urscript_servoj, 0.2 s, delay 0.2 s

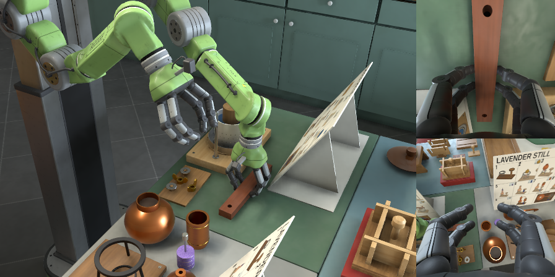R joints 8 -32 73 89 36 -110 125, 545 -264 1140, 64 -8 -77, -14 -99 0, 42, tips 18 -29 147, 18 29 147, -18 29 146, -18 -29 147. L joints -25 35 20 17 25 -85 46, 565 -24 820, 0 0 -100, -100 6 0, 34, tips 18 25 146, 18 -25 147, -18 -25 147, -18 25 147. Torso joints 824. Base. Camera 950 -974 1676, -39 73 -56, 88 48 1
servoj([0.1479, -0.5517, 1.2682, 1.5579, 0.6289, -1.9147, 2.1817]) # right
rq_move(169) # right
set_thumb([0.018, -0.029, 0.147]) # right
set_index([0.018, 0.029, 0.147]) # right
set_middle([-0.018, 0.029, 0.146]) # right
set_ring([-0.018, -0.029, 0.147]) # right
servoj([-0.4279, 0.6107, 0.3455, 0.2889, 0.4282, -1.4795, 0.7971]) # left
rq_move(187) # left
set_thumb([0.018, 0.025, 0.146]) # left
set_index([0.018, -0.025, 0.147]) # left
set_middle([-0.018, -0.025, 0.147]) # left
set_ring([-0.018, 0.025, 0.147]) # left
set_torso([0.824])
set_base([0.000, 0.000, 0.0000])

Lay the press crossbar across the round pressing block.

servoj([0.1482, -0.5528, 1.2686, 1.5591, 0.6292, -1.9150, 2.1817]) # right
servoj([-0.4281, 0.6097, 0.3470, 0.2894, 0.4283, -1.4799, 0.7977]) # left
rq_move(222) # left
set_thumb([0.019, -0.005, 0.133]) # left
set_index([0.018, 0.016, 0.126]) # left
set_middle([-0.018, 0.017, 0.124]) # left
set_ring([-0.018, -0.016, 0.125]) # left
set_base([0.000, 0.000, 0.0001])
